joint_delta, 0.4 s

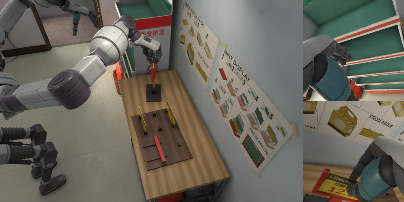R joints -14 127 56 93 71 -87 88, 825 -465 255, 9 -7 -99, 58 -81 11, 0, tips 22 44 152, 24 71 154, 9 55 79. L joints 146 29 -77 110 80 -100 79, 657 -31 319, 0 0 -100, -100 0 0, 119, tips 21 14 152, 30 -130 154, 6 -130 154. Torso joints 338. Base. Camera 201 -1204 1005, 42 52 -74, 77 -64 0

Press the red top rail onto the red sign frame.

R545475503491517491425516t500488501i498513501m500499510 L501498500500500499501500 B500500500
